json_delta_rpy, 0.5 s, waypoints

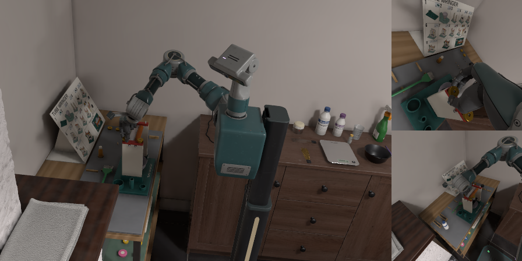R 483 -172 258, -1 1 -100, 47 -88 -1, 18, tips 16 30 124, 24 64 125, 6 63 125, -10 43 56, -22 42 51. Base. Camera 209 1233 1194, -1 -85 -52, -99 -5 10

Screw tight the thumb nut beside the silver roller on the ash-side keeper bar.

{"arm": {"position": {"x": -0.2, "y": 0.1, "z": -0.1}, "rotation": {"roll": -1.3, "pitch": -0.1, "yaw": -37.0}, "grip": 0.04, "thumb": {"thumb_x": 1.0, "thumb_y": 11.0, "thumb_z": -3.0}, "index": {"index_x": -1.0, "index_y": -5.9, "index_z": -1.7}, "middle": {"middle_x": -0.2, "middle_y": -4.8, "middle_z": -1.6}, "ring": {"ring_x": -0.2, "ring_y": 0.3, "ring_z": -0.1}, "little": {"little_x": 0.7, "little_y": -0.7, "little_z": 0.3}}, "base": {"forward": -0.4, "left": -0.9, "turn_left": 0.0}}
